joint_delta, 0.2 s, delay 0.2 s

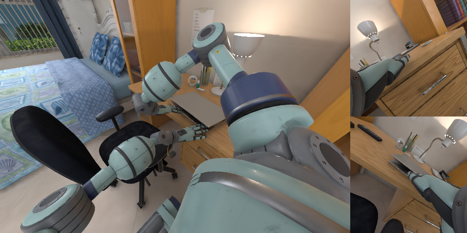R joints -65 142 38 108 81 -91 158, 483 -361 761, -2 -12 -99, -7 -99 12, 30, tips 55 104 74, 27 144 97, 4 154 102, -17 142 101. L joints 58 -21 -93 60 104 -28 -47, 305 -400 696, -17 -42 -89, 19 87 -45, 28, tips 56 -104 74, 26 -142 99, 4 -152 102, -18 -145 98. Torso joints 253. Camera 106 -57 1207, 53 -54 -65, -70 -71 1

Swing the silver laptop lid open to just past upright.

R509466456506466547484500t500500500i500500500r499503496 L512488480481493483528485t500500500i501502501m501509508r501515514 T499
